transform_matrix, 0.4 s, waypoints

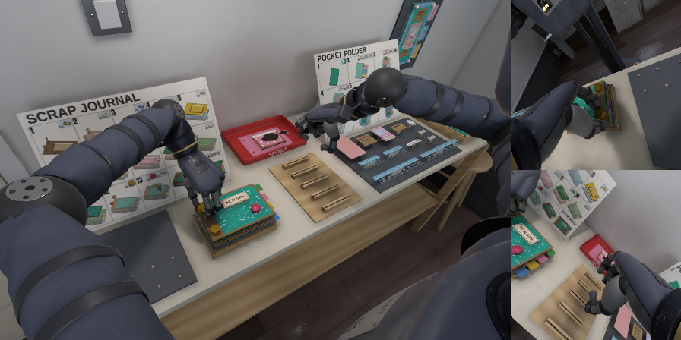R 489 -215 173, 0 0 -100, 96 26 0, 24, tips 17 20 106, 17 74 108, 7 44 74, -10 40 66, -22 39 60. L 510 84 79, 0 1 -100, 94 34 0, 30, tips 16 -24 124, 23 -68 125, 6 -68 125, -10 -41 61, -22 -40 55. Base. Camera 106 206 598, 61 -39 -69, -50 -86 6
right matrix: -0.262 0.965 -0.004 0.489 0.965 0.262 -0.002 -0.215 0.000 -0.005 -1.000 0.173; gripper: 0.024; thumb: 0.017 0.020 0.106; index: 0.017 0.074 0.108; middle: 0.007 0.044 0.074; ring: -0.010 0.040 0.066; little: -0.022 0.039 0.060
left matrix: -0.339 0.941 -0.001 0.510 0.941 0.339 0.006 0.084 0.006 0.002 -1.000 0.079; gripper: 0.030; thumb: 0.016 -0.024 0.124; index: 0.023 -0.068 0.125; middle: 0.006 -0.068 0.125; ring: -0.010 -0.041 0.061; little: -0.022 -0.040 0.055
base: 0.000 0.000 0.000

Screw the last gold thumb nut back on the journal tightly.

right matrix: -0.262 0.965 -0.005 0.489 0.965 0.262 -0.002 -0.215 -0.001 -0.005 -1.000 0.172; index: 0.017 0.074 0.107; little: -0.021 0.039 0.060
left matrix: -0.883 0.470 0.000 0.509 0.470 0.883 -0.002 0.084 -0.001 -0.002 -1.000 0.080; gripper: 0.032; thumb: 0.016 -0.023 0.124; index: 0.023 -0.069 0.125; middle: 0.006 -0.071 0.125; ring: -0.010 -0.041 0.065; little: -0.022 -0.040 0.057
